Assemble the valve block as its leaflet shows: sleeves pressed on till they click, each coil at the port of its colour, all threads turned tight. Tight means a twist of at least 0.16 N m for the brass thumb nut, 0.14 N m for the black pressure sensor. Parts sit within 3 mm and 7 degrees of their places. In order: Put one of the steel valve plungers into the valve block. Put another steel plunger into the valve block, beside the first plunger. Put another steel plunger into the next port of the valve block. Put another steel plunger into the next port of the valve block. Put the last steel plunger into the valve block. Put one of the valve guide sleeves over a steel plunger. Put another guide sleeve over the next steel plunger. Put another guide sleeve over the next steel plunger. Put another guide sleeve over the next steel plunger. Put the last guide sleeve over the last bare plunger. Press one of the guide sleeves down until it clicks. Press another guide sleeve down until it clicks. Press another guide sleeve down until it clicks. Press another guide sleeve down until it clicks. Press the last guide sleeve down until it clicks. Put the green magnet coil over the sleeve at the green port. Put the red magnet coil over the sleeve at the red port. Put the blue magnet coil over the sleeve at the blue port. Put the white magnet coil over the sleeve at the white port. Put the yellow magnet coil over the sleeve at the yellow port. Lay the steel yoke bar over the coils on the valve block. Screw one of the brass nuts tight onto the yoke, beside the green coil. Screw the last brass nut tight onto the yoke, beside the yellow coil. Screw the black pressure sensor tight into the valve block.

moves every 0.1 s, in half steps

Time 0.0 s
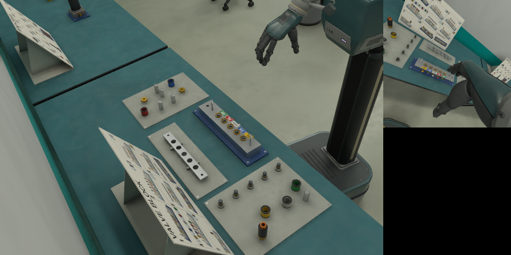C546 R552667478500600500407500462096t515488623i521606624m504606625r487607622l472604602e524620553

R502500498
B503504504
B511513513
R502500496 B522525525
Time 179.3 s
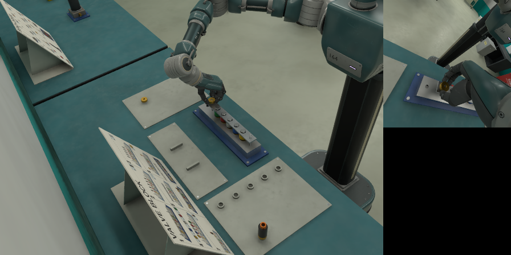C546 R495713484500600500596500526018t515529624i524564625m506562624r490543556l478542551e506645542

R502500500500616500500
R502500500500616500500
R502500500498618500500
R502498500498618500500
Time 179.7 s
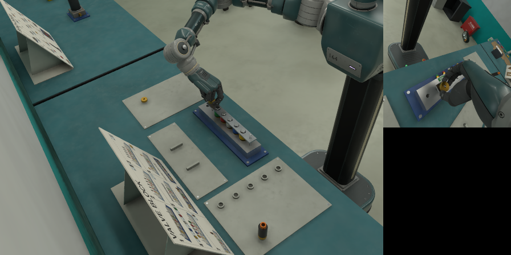C546 R495713485499600500584501446018t516529624i524564625m506562624r490543556l478542551e511647559

R502498500498616500500e555506594
R504500500500616500500
R504498500498584500500
R504498498498538500500
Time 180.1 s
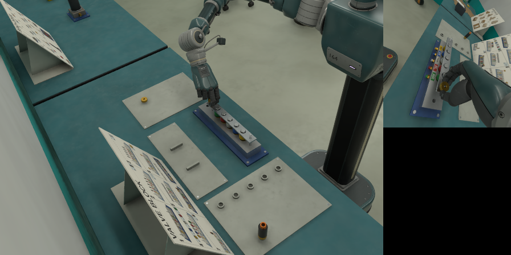C546 R495713485500600500533500406018t516529624i523564625m506562625r490543556l478542551e522648576

R504498498498510500500
Rt503515496m500493498
Rt502513497i499494498m500495499
Rt501506499i499497499m500498499
R504496498t500500499i500501500m500500499
Rt500499499m500501499
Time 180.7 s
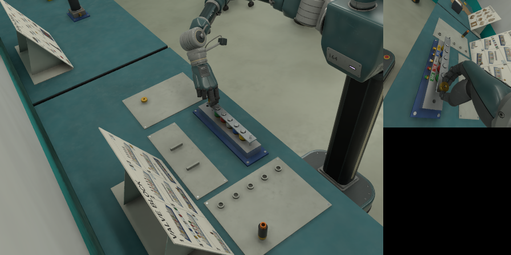C546 R495713485500600499531500405021t515528624i523564625m507562625r490543556l478542551e522649577

R504494498500498500500t500499500i500502500m500502500
R504496500502466500500t501499500i500502500m500502500
R502498500502422500500t501498500i500504500m500504500
R502500498500394500500i500502500e447490422
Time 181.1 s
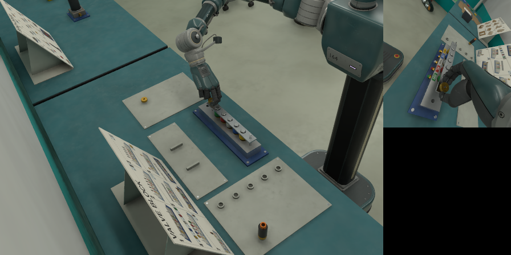C546 R495712485500600500554500416026t516526624i523567625m507565625r490543556l478542551e519648572

R502500498498386500500m500503500r500500501l500500501
R504498498500384500500t499499500i500501500m500503500r500498504l501498503
R504498500500384500500m500503501r500499503l500499503e459490406
R504498500500384500500i500502501r500498506l501498505
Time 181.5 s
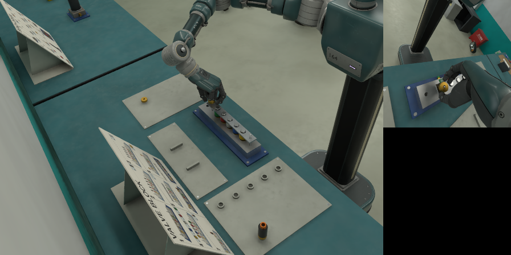C546 R495712484500600499599500483030t516524624i523569625m507569625r490542559l478540554e509646553

R504498502502384502500r500500504l500499503
R504500502502384502500r500500504l500500503
R502500500502384502500r500500502l500500502e489480438
R502500500502384502500r500500502e494464446
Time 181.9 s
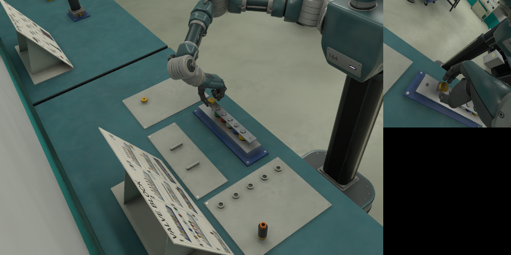C546 R496712485501600499579500562031t515524624i523570626m507570625r490541564l478540558e505644539

R502498500502384502500l500500501
R502498502500386502500r500499501l501500501e502464474
R502498502500386502500r500499501e508454490
R502498502500384502500
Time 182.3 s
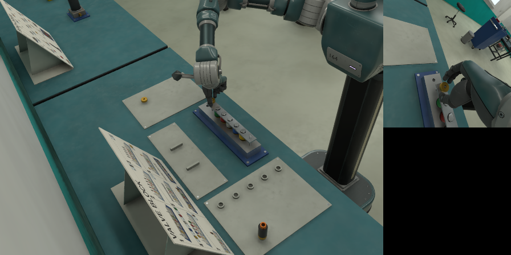C546 R495712485501600499507501600032t515524624i523570626m507570625r490540566l479539559e506635533

R502498500502384502500
R502500500500386500500
R502498500500386500500
R502498500500386502500
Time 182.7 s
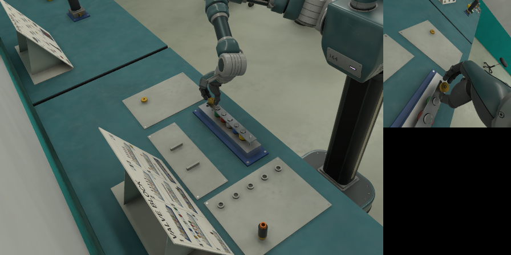C546 R495712485501600500431501572032t515524624i523570626m507570625r490540566l479539559e508633542

R502498500500386502500e527528602
R502500500500386500500e539548622
R502500500498386500500e555562632
R502498498498388502500
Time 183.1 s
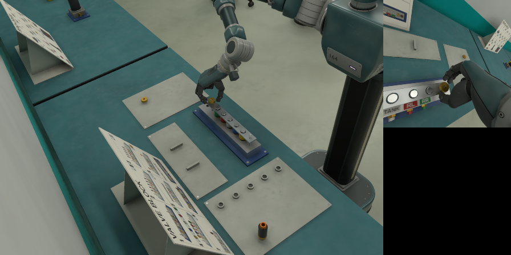C546 R495712485501600501400501498032t515524624i523570626m507570625r490540566l479539559e515640565

R502498500498392502500
R500498500498400500500
R500500500498412500500
R500500500498418500500
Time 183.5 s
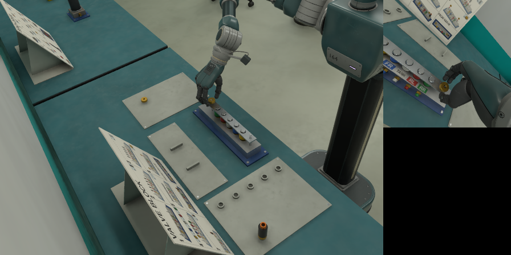C546 R496712485500600502427501432032t515524624i523570626m507570625r490540566l479539559e527648581

R500498498498440500500
hold
R502498500498494498500
hold
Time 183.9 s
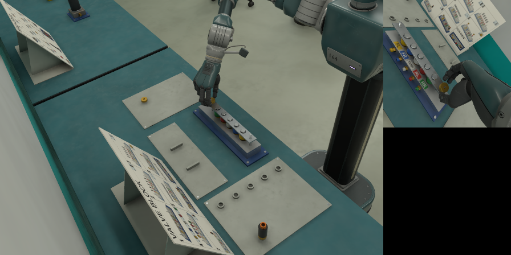C546 R495712485500600501448500415032t515524624i523570626m507570625r490540566l479539559e529649584

hold
Rt500499501i500498500m500499500
R502502498t500503501i500494500m500495500
Rt500504501i500494500m500495500
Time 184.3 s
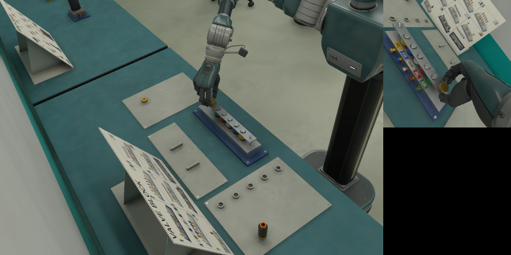C546 R495712485500600500448500415027t515525625i523566626m507567626r490540566l479539559e529649584

R502502498t500506500i500494500m500494500
Rt500506500i500494500m500494500
Rt500501500i500494500m500494500
Rt500503499i500497499m500499499
Rt500510497i499495498m499497498r500500499
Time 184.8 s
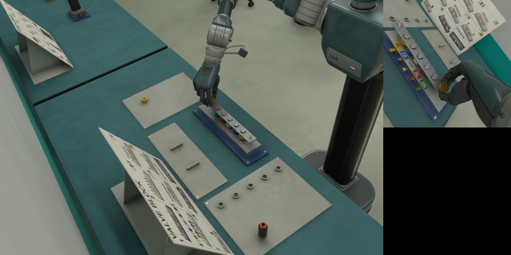C546 R495712484500600500447500415021t515526625i524562626m507562626r490540566l479539559e529649584

Rt501517495i499493497m499494497r500500497l500500498
Rt502521494i498490497m499492497
R502498500500506502500m500492497r500500497l500500497
R502500500500532500500r500500497
